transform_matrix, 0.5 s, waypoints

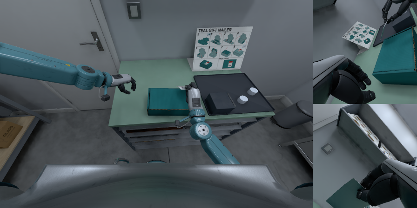R 480 -158 180, 90 0 -44, 44 0 90, 0, tips 16 42 124, 21 53 125, 4 54 125. L 488 139 158, 14 -15 -98, -68 71 -21, 14, tips 15 -32 125, 21 -61 125, 4 -62 125. Base. Head 0 56. Camera 116 2 582, 56 0 -83, 0 -100 0
right matrix: -0.003 0.436 0.900 0.480 1.000 -0.001 0.004 -0.158 0.003 0.900 -0.436 0.180; gripper: 0.000; thumb: 0.016 0.042 0.124; index: 0.021 0.053 0.125; middle: 0.004 0.054 0.125
left matrix: -0.722 -0.677 0.141 0.488 -0.692 0.706 -0.154 0.139 0.005 -0.209 -0.978 0.158; gripper: 0.014; thumb: 0.015 -0.032 0.125; index: 0.021 -0.061 0.125; middle: 0.004 -0.062 0.125
base: 0.000 0.000 0.000
head: 0.001 0.981

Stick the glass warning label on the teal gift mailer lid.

right matrix: -0.004 0.437 0.900 0.480 1.000 -0.002 0.005 -0.160 0.004 0.900 -0.437 0.179; thumb: 0.017 0.051 0.121; index: 0.021 0.047 0.122; middle: 0.004 0.051 0.124
left matrix: -0.722 -0.677 0.140 0.488 -0.692 0.706 -0.153 0.138 0.005 -0.207 -0.978 0.158; index: 0.021 -0.062 0.125; middle: 0.004 -0.062 0.126
base: -0.008 0.067 -0.009
head: 0.004 0.978
